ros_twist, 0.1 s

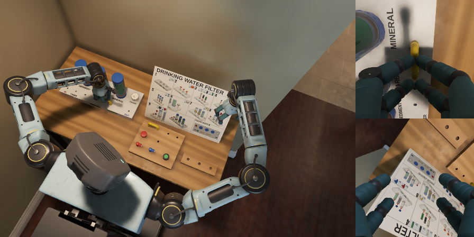R 522 -313 310, 0 0 -100, -64 77 0, 60, tips 19 -38 131, 19 38 131, -19 38 131, -19 -38 131. L 487 287 94, 0 0 -100, -100 0 0, 0, tips 19 8 131, 19 -8 131, -19 -8 131, -19 8 131. Base. Camera -33 -218 1322, 41 9 -91, 36 -93 8

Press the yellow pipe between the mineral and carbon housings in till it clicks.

right_twist: {linear: {x: 0.000, y: 0.000, z: 0.000}, angular: {x: 0.00, y: 0.00, z: 0.00}}
right_gripper: {position: 0.060}
right_thumb: {thumb_x: 0.000, thumb_y: 0.000, thumb_z: 0.000}
right_index: {index_x: 0.000, index_y: 0.000, index_z: 0.000}
right_middle: {middle_x: 0.000, middle_y: 0.000, middle_z: 0.000}
right_ring: {ring_x: 0.000, ring_y: 0.000, ring_z: 0.000}
left_twist: {linear: {x: 0.000, y: 0.000, z: -0.030}, angular: {x: 0.00, y: 0.00, z: 0.00}}
left_gripper: {position: 0.000}
left_thumb: {thumb_x: 0.000, thumb_y: 0.000, thumb_z: 0.000}
left_index: {index_x: 0.000, index_y: 0.000, index_z: 0.000}
left_middle: {middle_x: 0.000, middle_y: 0.000, middle_z: 0.000}
left_ring: {ring_x: 0.000, ring_y: 0.000, ring_z: 0.000}
cmd_vel: {linear: {x: 0.000, y: 0.000}, angular: {z: 0.00}}
